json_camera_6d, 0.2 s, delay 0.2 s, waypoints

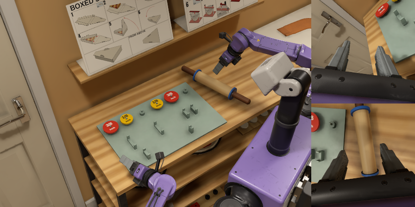R 301 -169 1816, -31 49 81, 65 -51 56, 68. L -103 224 1501, -64 -32 70, 57 41 71, 54. Base. Camera 1365, -4 -69 -73
{"right": {"position": [0.301, -0.169, 1.816], "rotation": [-0.691, -0.706, 0.158, 0.651, -0.513, 0.560], "gripper": 0.068}, "left": {"position": [-0.103, 0.224, 1.501], "rotation": [0.515, -0.853, 0.080, 0.573, 0.412, 0.708], "gripper": 0.054}, "base": [0.000, 0.000, 0.000]}

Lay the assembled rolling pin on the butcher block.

{"done": true}
